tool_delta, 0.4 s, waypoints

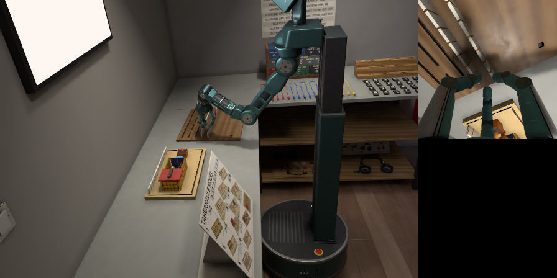R -120 910 1811, 0 100 0, 37 0 -93, 24, tips 0 -20 152, 18 10 153, -17 10 152. Base. Camera 992, -6 48 87, 99 11 0

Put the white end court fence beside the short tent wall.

R505497511500501503501t500499500i500500499m500501500 B500500500
